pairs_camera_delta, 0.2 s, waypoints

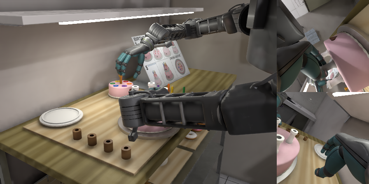R -36 -73 991, -27 96 12, -74 -13 -66, 50, tips 15 15 125, 21 79 126, 4 80 125, -12 80 122. L 34 21 807, -30 -15 94, -95 8 -29, 15, tips 14 -33 124, 20 -61 126, 4 -64 125, -13 -56 122. Base. Camera 1288, 0 -94 -34

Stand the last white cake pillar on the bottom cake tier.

R: position x=-1 y=+1 z=+0 rotation rx=-0.8 ry=+1.1 rz=-0.1 grip=-1 thumb thumb_x=+0 thumb_y=+0 thumb_z=+0 index index_x=+0 index_y=+0 index_z=+0 middle middle_x=+0 middle_y=-1 middle_z=+0 | L: position x=+0 y=+3 z=+1 rotation rx=+0.4 ry=+0.2 rz=-0.5 grip=-14 thumb thumb_x=+3 thumb_y=-17 thumb_z=-5 index index_x=+0 index_y=+12 index_z=-4 middle middle_x=+0 middle_y=+7 middle_z=-3 ring ring_x=+0 ring_y=+0 ring_z=+0 | base forward=+0 left=+0 turn_left=+0.0
